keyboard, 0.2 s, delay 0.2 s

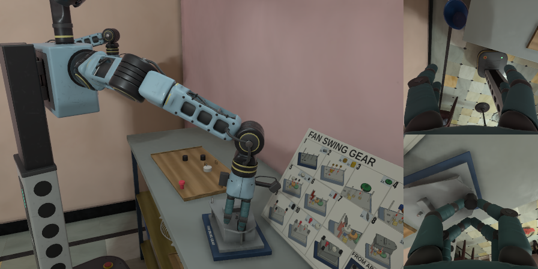R 74 461 714, -14 99 2, -15 0 -99, 16, tips 19 -16 131, 19 16 131, -19 5 127, -19 -5 127. L -429 258 1628, 0 100 0, 57 0 -82, 112, tips 19 66 131, 19 -66 131, -19 -66 131, -19 66 131. Base. Camera 555, 0 31 95, 100 1 0

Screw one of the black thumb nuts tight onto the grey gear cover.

R> w2 e6 x15
